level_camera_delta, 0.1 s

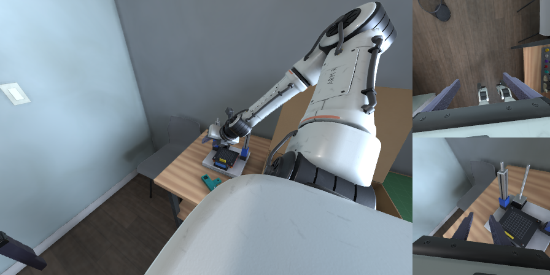R 14 412 558, -39 70 59, 91 40 12, 47. L -402 398 33, 0 100 0, 50 0 87, 128. Base. Head -60 34. Camera 590, 0 57 82, 100 0 0

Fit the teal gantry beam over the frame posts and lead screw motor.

R468507469491481501500 L500500500 B500500500 E501500
